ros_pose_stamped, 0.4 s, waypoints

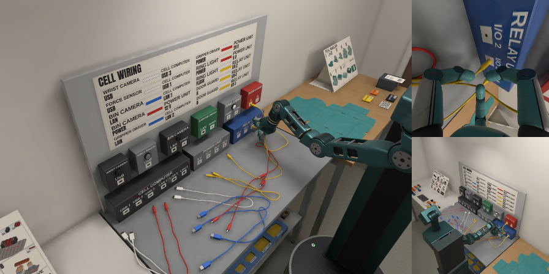R -79 -666 54, -35 -64 -68, -63 -38 68, 23, tips 0 -20 136, 17 10 136, -17 10 137. Base. Camera 1056 6 976, -58 -55 -61, -69 72 1
pose: {position: {x: -0.0793, y: -0.6663, z: 0.0544}, orientation: {x: 0.829, y: -0.391, z: -0.024, w: 0.400}}
gripper: {position: 0.0228}
thumb: {thumb_x: 0.0000, thumb_y: -0.0201, thumb_z: 0.1365}
index: {index_x: 0.0167, index_y: 0.0096, index_z: 0.1360}
middle: {middle_x: -0.0172, middle_y: 0.0099, middle_z: 0.1365}
base: {forward: 0.0000, left: 0.0000, turn_left: 0.000}

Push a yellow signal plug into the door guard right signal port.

pose: {position: {x: -0.1180, y: -0.5653, z: 0.1099}, orientation: {x: 0.785, y: -0.399, z: -0.007, w: 0.475}}
gripper: {position: 0.0234}
thumb: {thumb_x: 0.0000, thumb_y: -0.0202, thumb_z: 0.1363}
index: {index_x: 0.0168, index_y: 0.0102, index_z: 0.1360}
middle: {middle_x: -0.0173, middle_y: 0.0104, middle_z: 0.1365}
